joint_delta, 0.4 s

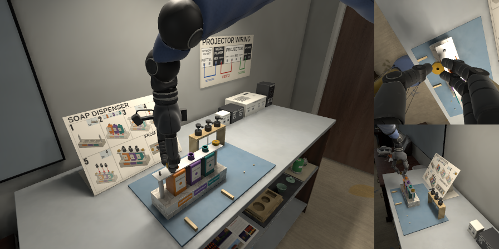R joints 130 -14 -109 93 -58 37 -140, 576 351 1017, 0 0 -100, 94 -33 0, 16, tips 0 -20 176, 15 19 177, -15 18 178. Torso joints 583. Base. Camera 165 552 1341, 77 -48 -42, -54 -84 -3

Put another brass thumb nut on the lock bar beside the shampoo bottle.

R510468464452537525343485t500514495i500489496m500489496 B500500500
